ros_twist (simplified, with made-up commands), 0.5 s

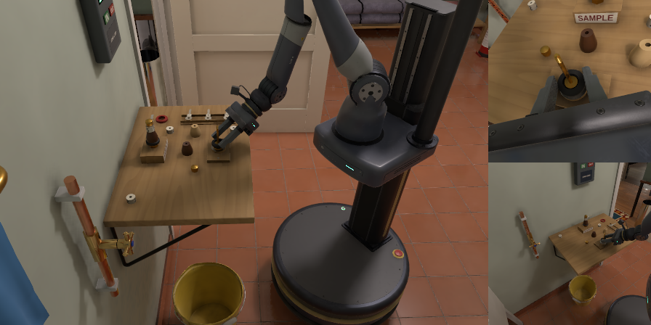R 457 -201 48, 83 -10 -55, -11 -99 1, 40. Base. Camera 950 648 783, -43 -63 -65, -82 57 -1

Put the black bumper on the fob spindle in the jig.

twist: {linear: {x: -0.001, y: 0.001, z: -0.006}, angular: {x: 0.00, y: 0.00, z: 0.00}}
gripper: {position: 0.030}
cmd_vel: {linear: {x: 0.000, y: 0.000}, angular: {z: 0.000}}
